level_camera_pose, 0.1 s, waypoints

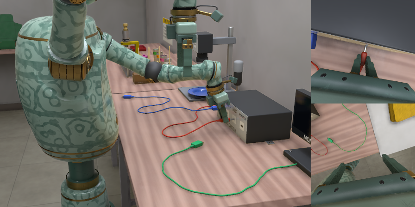R 72 221 956, 0 100 0, 7 0 -100, 110. L 263 527 1359, 30 95 6, 20 0 -98, 14. Base. Camera 591, -1 32 95, 100 2 0
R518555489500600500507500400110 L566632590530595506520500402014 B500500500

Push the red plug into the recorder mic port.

L571632591530595506520500402000
